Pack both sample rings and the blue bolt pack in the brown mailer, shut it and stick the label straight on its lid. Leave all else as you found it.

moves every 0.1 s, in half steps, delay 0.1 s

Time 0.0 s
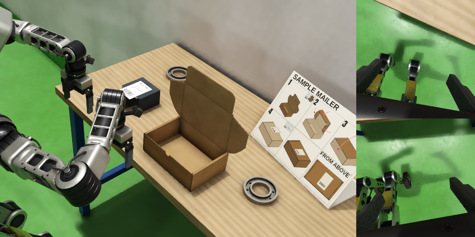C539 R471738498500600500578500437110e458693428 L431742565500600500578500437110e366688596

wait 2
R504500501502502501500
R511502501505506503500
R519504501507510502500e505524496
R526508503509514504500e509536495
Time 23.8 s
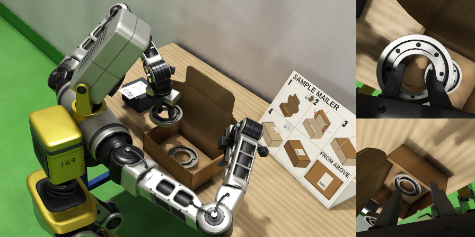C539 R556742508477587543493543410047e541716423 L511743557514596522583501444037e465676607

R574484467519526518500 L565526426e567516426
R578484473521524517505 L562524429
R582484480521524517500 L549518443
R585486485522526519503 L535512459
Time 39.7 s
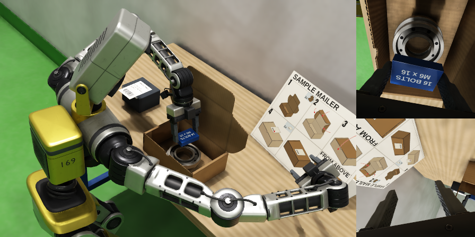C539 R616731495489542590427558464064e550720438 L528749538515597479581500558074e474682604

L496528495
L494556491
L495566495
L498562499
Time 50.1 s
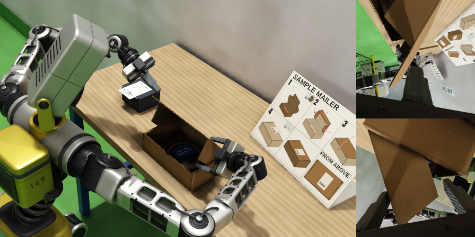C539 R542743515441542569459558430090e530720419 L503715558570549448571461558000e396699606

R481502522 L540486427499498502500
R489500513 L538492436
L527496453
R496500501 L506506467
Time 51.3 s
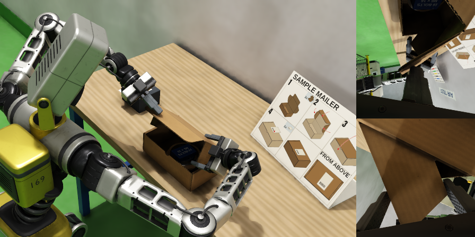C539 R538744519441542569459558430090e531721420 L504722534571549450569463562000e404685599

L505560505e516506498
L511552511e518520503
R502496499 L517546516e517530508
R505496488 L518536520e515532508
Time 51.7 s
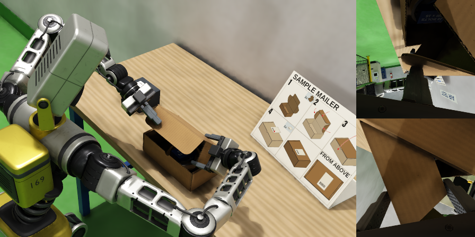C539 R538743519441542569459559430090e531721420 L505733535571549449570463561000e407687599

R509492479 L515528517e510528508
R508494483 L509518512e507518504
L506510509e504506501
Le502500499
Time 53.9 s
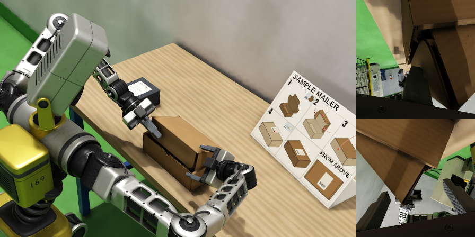C539 R533746506441542569460558429089e523714410 L505749535571550450569463562000e415681593

R492522492 L499520502e517482479
R492520494 L495516504
R495516495 L474504505
R495512497 L453490511
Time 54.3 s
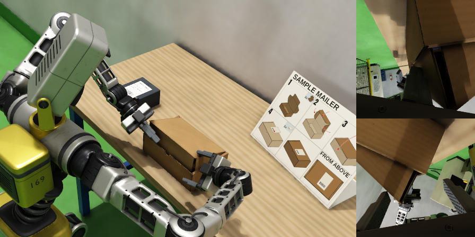C539 R531750505441542569459558430090e522713409 L504753534570550450570464562000e418677588

R495510497 L443482526e429502536
R495512497 L442478539e394554577
R493518498 L446480552e369608596
R489526497 L447484564502498501500e364624579
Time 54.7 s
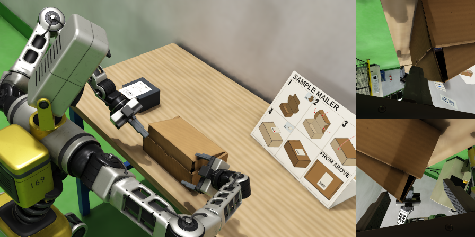C539 R531752504441542569459558430090e522713409 L493750539571550451569463562000e404679596

R489532497 L452492573511492503510e393568533
R489536499 L457496572522484504509e423500500
R491536498 L467502569527480507509e444488492
R494532500 L473506574529478507500e451500495
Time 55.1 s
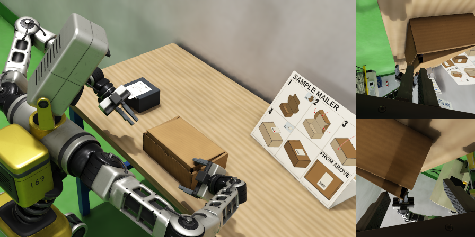C539 R529758503441542569459558430090e522713409 L482747554573555459566459563008e381693605

R496526501 L471506576529478507514
R498518501 L471506574529478507500
R499516498498500499500 L471506576529478507521
L471508576529478507500
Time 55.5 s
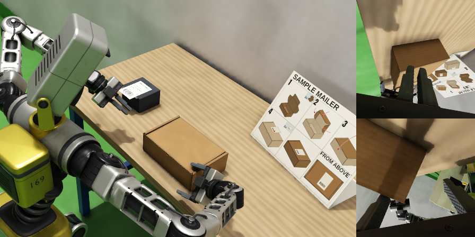C539 R528762504441541569460559430090e522714409 L476749570574565484558449563017e370693604

R499498498 L471506576529478507507
R499468496 L471506574527478507500e475498492
R501434496 L469504575527478507506e478504494
R504408499498500501500 L467502575529478507500e479520498
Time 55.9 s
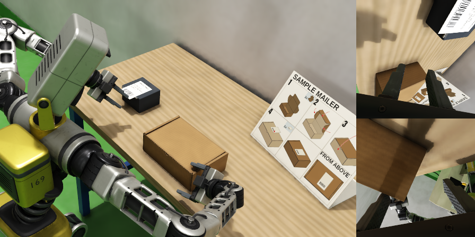C539 R528760503441542569460559430089e522713409 L469750586572569510551439560036e363695602

R510414520495502497481 L467504575529476509507
R521438552490504492500 L466504574529476509500
R527462578487504491485 L468502573529478507507
R529476592485506490500 L467502575529478507500e486522502
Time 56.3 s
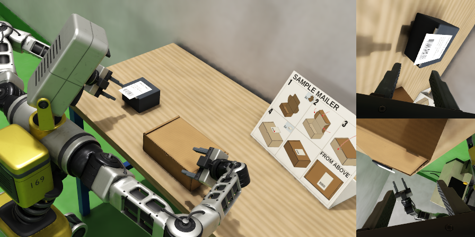C539 R530744508443547568461557428070e522713409 L462751602564568536545429554049e359698602

R528484594484506488487e557538586 L469502569526480505504e492524502
R526488595484506488500 L474502555522484504500
R526490595484506488486 L485500535514490505500
R528492594485506490500 L494500514
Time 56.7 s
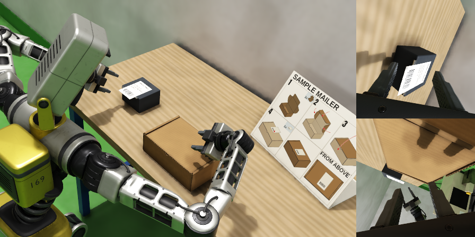C539 R536739528450559563463551423044e534721428 L456751616555561557541421546060e357702602

R528492594485506490488 L499500502502498499500
R526492595484506488500
R525492593486506487490
R526494588486506487500
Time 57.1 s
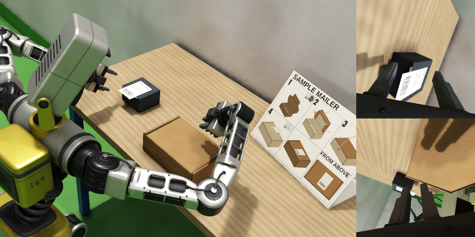C539 R542737548458570557463544418018e541722452 L455751618553560560540420544060e357702602

R523496575489506489495
R517496555492504492500
R511498532495502495500
R506498513
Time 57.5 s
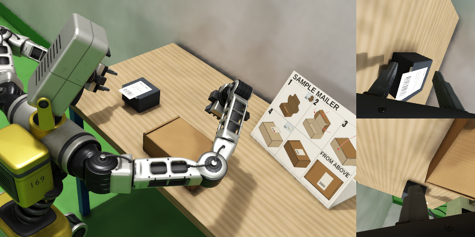C539 R546736564465578552463540416000e541718471 L455751618553560560540420545060e358702602

L500500500
hold
R500502500
hold
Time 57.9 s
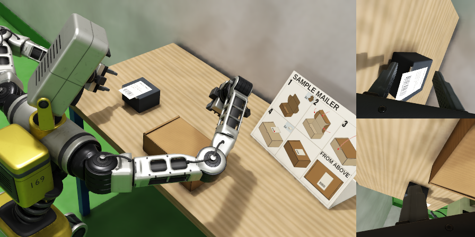C539 R547735566466579551464539416000e541717474 L455751618553560560540420544060e357702602

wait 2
L499500502
hold
L500500500
hold
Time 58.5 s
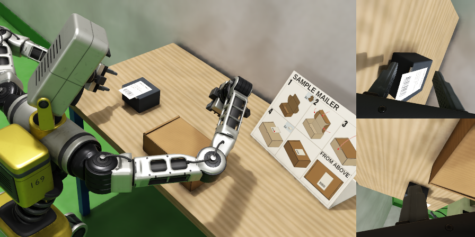C539 R547736566466579551464539416000e541717474 L455751619553560560540420545060e357702602

B499500499
B491500489
B477501472
R498498494 L499498496 B465501459
B463501457
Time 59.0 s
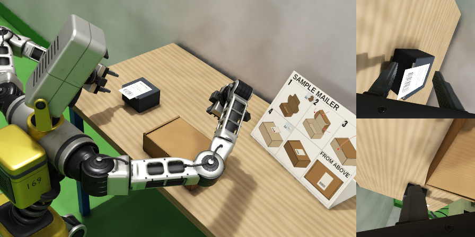C539 R547736558468579552460539417000e537717466 L457752615555560558542420543060e359702601

R499500498500502500500 B472501468
B488501486
R500504508
hold
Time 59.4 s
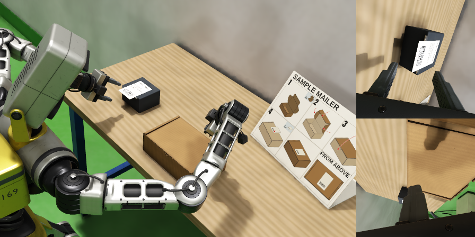C539 R544735536474579556452540422000e526717446 L460751601560560553545420539060e361702598

hold
hold
hold
L503502503
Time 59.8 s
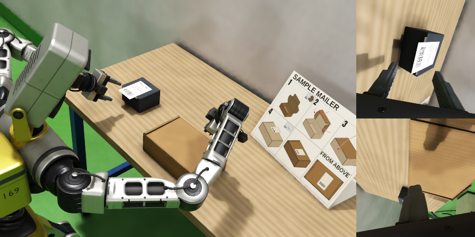C539 R544736538473579555452539421000e527717447 L460751602560560553545420539060e361702598

L516512514
L534524526500498500500
L540526533
L540518533
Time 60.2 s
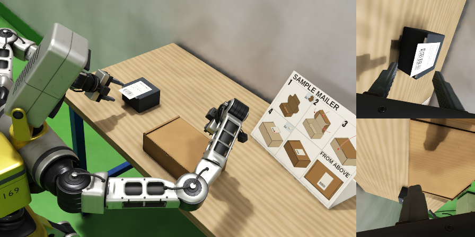C539 R544736538474579555452539421000e527717447 L464754605560560553545420539060e365703599

L535508530498500501500
L530504525
L517500516
hold
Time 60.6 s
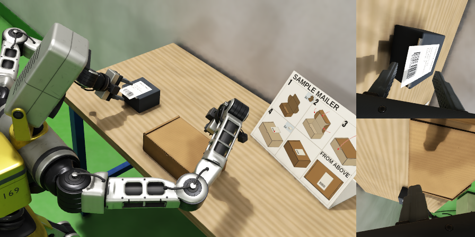C539 R544736538474579555452539421000e527717447 L471757611559561553545421540060e372703600

L500498500
L499500498502500499460
L500500500500500500460
L500500500500500500460
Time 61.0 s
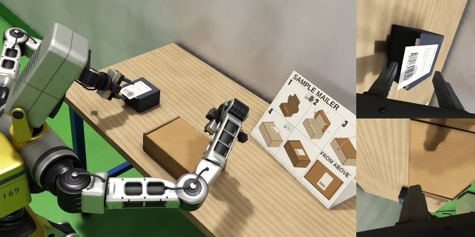C539 R544736538473579555452539421000e527717447 L472757612560560553545420540060e372703600

L504494505501500498469
L505504505
Le502494499
hold
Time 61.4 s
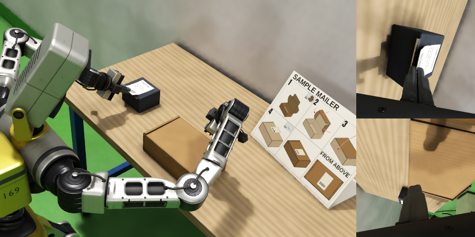C539 R545736538473579555452539421000e527717447 L472756612560560553545420540000e372703600

hold
L497504497
L498484499
L498458499
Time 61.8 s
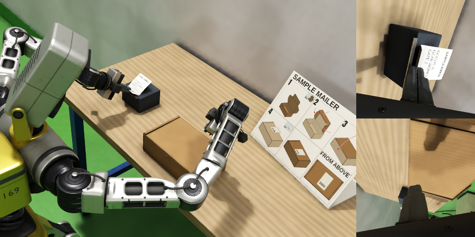C539 R544736538473579555452539421000e527717447 L472756612560559554544419539000e373702600

L497438497
L494434491
L495434481e491468490
L503438464e506464490
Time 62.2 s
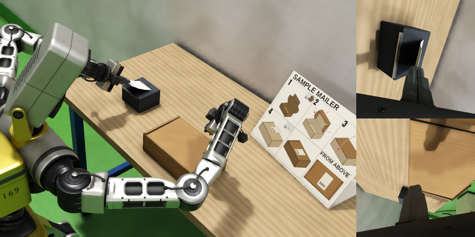C539 R544736538473579555452539421000e527717447 L471744612560560553545420540000e370698599

L526458443e540462493
L550478426e573464495
L563492419e594464489
L565496418e600468481
